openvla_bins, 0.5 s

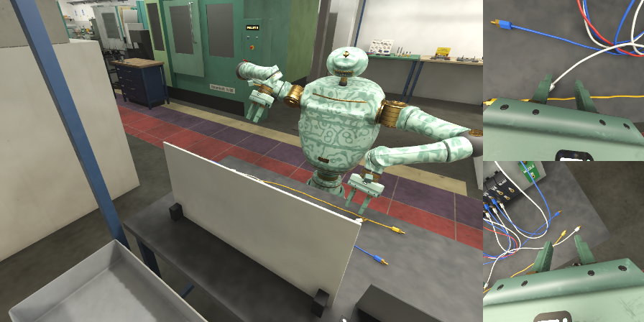R 50 -200 1099, -42 89 19, -57 -42 71, 43. L 437 180 914, -33 92 22, -65 -39 65, 43. Base. Camera 701, -1 -86 -52

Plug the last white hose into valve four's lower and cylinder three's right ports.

100 159 126 128 160 148 127 126 118 123 128 66 90 92 128 128 128
